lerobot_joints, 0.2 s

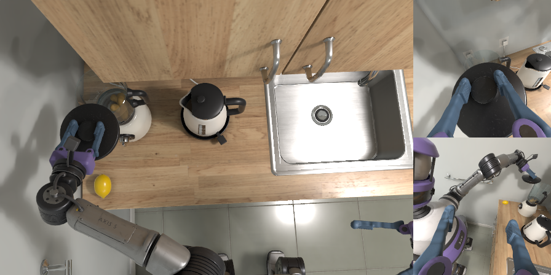R joints 91 25 -25 100 -56 87 9, 329 -68 544, -19 89 -41, 97 10 -22, 100. L joints 133 -2 110 73 101 72 -80, 634 523 429, 84 -10 -53, -12 -99 0, 48. Torso joints 287. Camera 456 246 1247, 17 -2 -99, -5 -100 1
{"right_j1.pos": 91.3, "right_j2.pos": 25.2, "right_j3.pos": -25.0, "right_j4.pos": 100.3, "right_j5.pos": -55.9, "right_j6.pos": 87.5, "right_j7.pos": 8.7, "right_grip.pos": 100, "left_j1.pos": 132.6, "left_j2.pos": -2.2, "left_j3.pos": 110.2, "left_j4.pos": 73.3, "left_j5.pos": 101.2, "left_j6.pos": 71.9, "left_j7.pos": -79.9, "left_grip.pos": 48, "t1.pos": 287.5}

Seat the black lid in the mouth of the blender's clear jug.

{"right_j1.pos": 91.3, "right_j2.pos": 25.2, "right_j3.pos": -25.0, "right_j4.pos": 100.3, "right_j5.pos": -55.9, "right_j6.pos": 87.5, "right_j7.pos": 8.6, "right_grip.pos": 100, "left_j1.pos": 129.7, "left_j2.pos": -0.8, "left_j3.pos": 110.7, "left_j4.pos": 67.0, "left_j5.pos": 101.7, "left_j6.pos": 69.7, "left_j7.pos": -76.0, "left_grip.pos": 38, "t1.pos": 287.5}
